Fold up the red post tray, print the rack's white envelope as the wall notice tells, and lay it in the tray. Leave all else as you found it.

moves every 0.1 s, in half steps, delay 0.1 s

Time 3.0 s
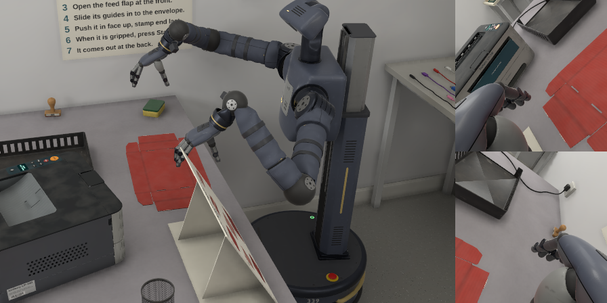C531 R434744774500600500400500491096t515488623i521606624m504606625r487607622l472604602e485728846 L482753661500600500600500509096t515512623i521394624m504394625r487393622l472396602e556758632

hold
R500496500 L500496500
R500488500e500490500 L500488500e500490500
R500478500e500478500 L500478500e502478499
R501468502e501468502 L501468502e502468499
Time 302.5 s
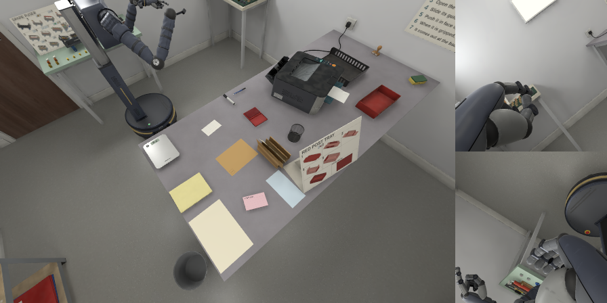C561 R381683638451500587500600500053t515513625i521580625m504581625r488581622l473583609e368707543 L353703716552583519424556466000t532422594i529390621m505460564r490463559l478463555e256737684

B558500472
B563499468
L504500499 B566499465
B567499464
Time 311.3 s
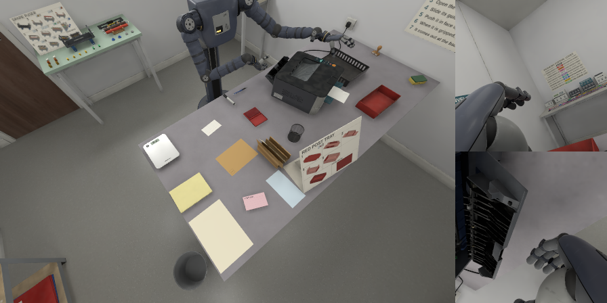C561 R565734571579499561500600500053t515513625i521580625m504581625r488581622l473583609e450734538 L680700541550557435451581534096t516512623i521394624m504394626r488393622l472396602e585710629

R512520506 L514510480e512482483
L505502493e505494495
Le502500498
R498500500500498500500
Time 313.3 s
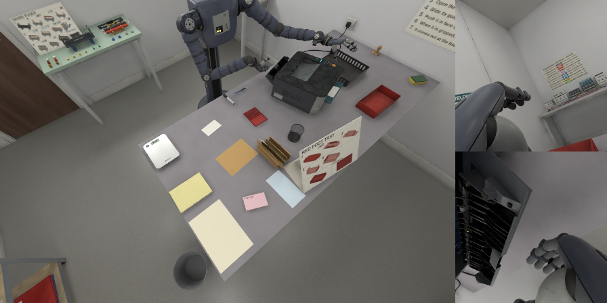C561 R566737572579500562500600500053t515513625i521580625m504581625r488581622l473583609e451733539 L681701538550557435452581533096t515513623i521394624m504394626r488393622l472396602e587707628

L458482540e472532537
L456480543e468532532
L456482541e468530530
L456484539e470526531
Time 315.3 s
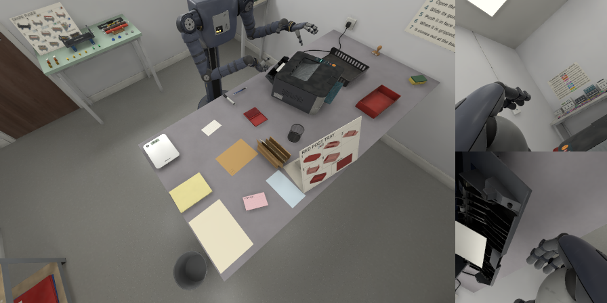C561 R566737572579500562500600500053t515513625i521580625m504581625r488581622l473583609e451734539 L626695577559551438462586535096t515513623i521394624m504394626r488393622l472396602e540731662

L467504518501500496500
L478502511
L489500505
hold
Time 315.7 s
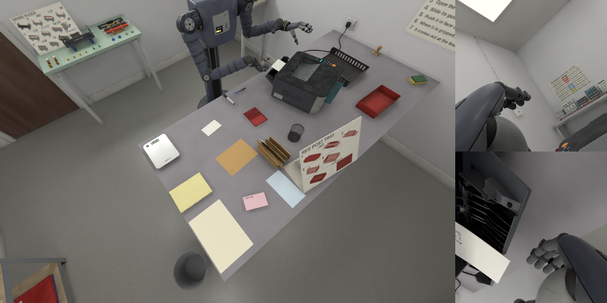C561 R566737572579500562500600500053t515513625i521580625m504581625r488581622l473583609e451734539 L620696580561550438465587535096t515513623i521394624m504394626r488393622l472396602e532730667

L500500500
hold
hold
R500500498498502500500t500506500i500495500m500496500r500495500l500496500
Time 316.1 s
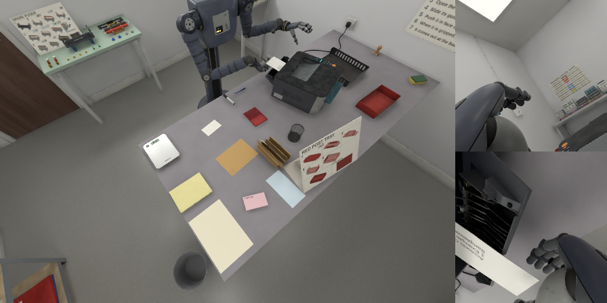C561 R566737572579500562500600500053t515513625i521580625m504581625r488581622l473583609e451734539 L620696580561550438464587535096t515513623i521394624m504394626r488393622l472396602e532730667

R498500498
Rt500505500i500495500m500496500r500495500l500496500
R498500500t500504500i500495500m500496500r500494500l500496500
R498498502t500504500i500495500m500496500r500494500l500496500
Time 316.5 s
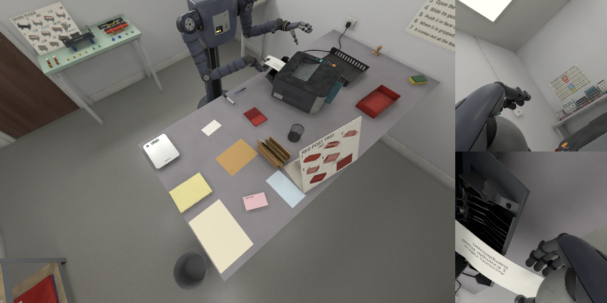C561 R566737572579500561500600499042t515519625i521575625m504576625r488575622l473578609e451734539 L620696580561550438464587535096t515513623i521394624m504394626r488393622l472396602e532730667

R497498503t500504500i500495500m500496500r500494500l500496500
R497500503t500505500i500495500m500496501r500494500l500496500
Rt500505500i500495500m500496501r500494500l500496500
R498500500t500505500i500495500m500495500r500494500l500495500
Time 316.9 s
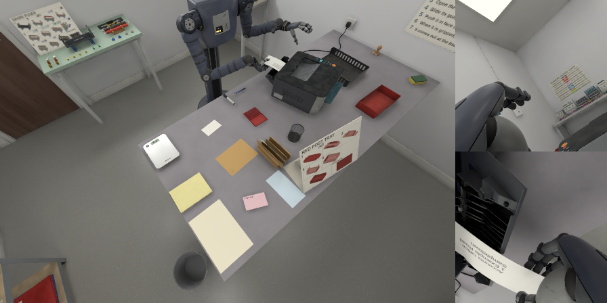C561 R565737572579500561500600499031t515524625i521568625m504571626r488567622l473573609e450734539 L620696580561550438464587535096t515513623i521394624m504394626r488393622l472396602e532730667

R498500500t500505500i500495500m500494500r500494500l500495500
R497500503t500505500i500495500m500494500r500494500l500495500
Rt500505500i500495500m500495500r500494499l500495500
Rt500505500i500495500m500494500r500494499l500495500
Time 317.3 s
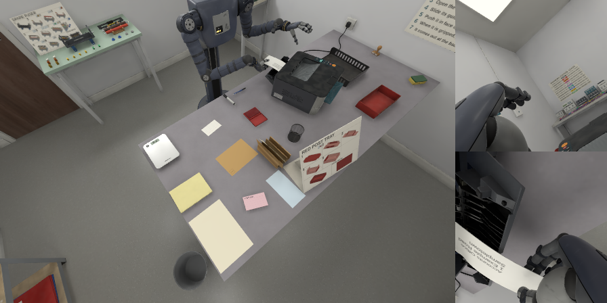C561 R565737573579500561500600499018t515530625i521562625m504564626r488559622l472566609e450734539 L620696580561550438464587535096t515513623i521394624m504394626r488393622l472396602e532730667

R498500500t500506500i500495500m500494500r500494500l500495500
R496500501t500506500i500495500m500494500l500494500
R497500503t500506500i500494500m500494500r500495500l500494500
Rt500506500i500494500m500494500r500495500l500494500
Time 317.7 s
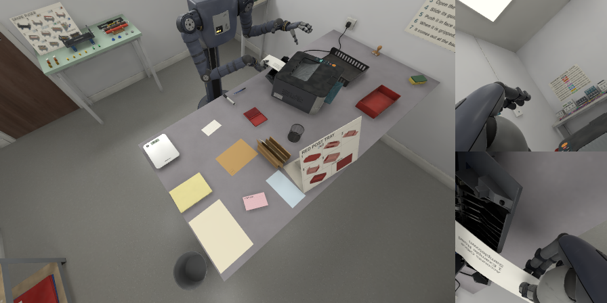C561 R564737573579500561500600499004t515537625i521555626m504557626r488552622l472559609e450734539 L620696580561550438464587535096t515513623i521394624m504394626r488393622l472396602e532730667

R498498502t500506499i500494499m500494499r500495500l500494500
Rt500507499i500493498m500494499l500494500
R497500503m500494499l501494500
R491496506t500506498i499496499m500499499
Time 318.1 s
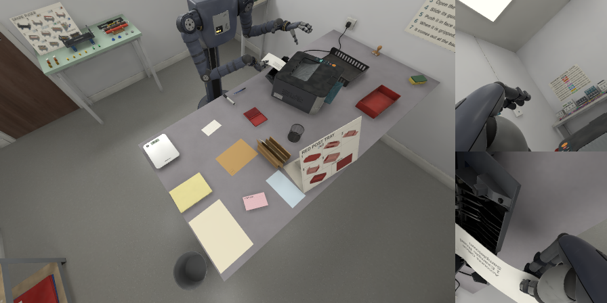C561 R564737573579500561500600499000t515540626i522552626m504550626r488547622l472552610e449734539 L620696580561550438464587535096t515513623i521394624m504394626r488393622l472396602e532730667

R486492509t500507498i499495499m500499499
R482488512
R481486515
R488492509
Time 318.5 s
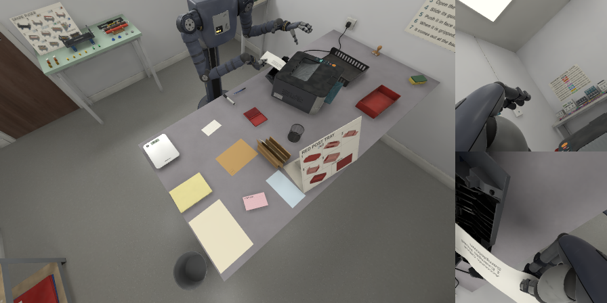C561 R560734576579500561500600499000t515540626i522552626m504551626r488547622l473549610e447735541 L620696580561550438464587535096t515513623i521394624m504394626r488393622l472396602e532730667

hold
hold
R483484506
R463464510502498500500 L498504500500500498500
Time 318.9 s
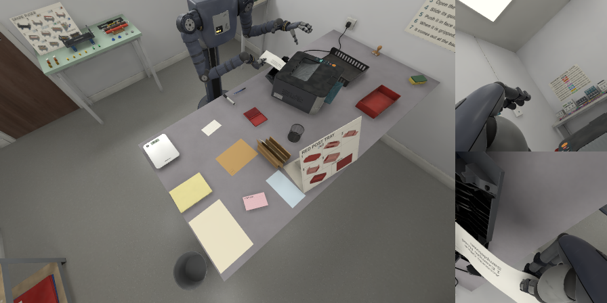C561 R559734576579500561500600499000t515540626i522552626m504551626r488547622l473549610e447735541 L620696580561550438464587535096t515513623i521394624m504394626r488393622l472396602e532730667

R451444499e479498482 L490520502499498496500
R447430482e483492469 L482542504497496495500
R447424465e487488462 L477564505492494492500
R450426452498500500500e492484455 L473580506491494490500
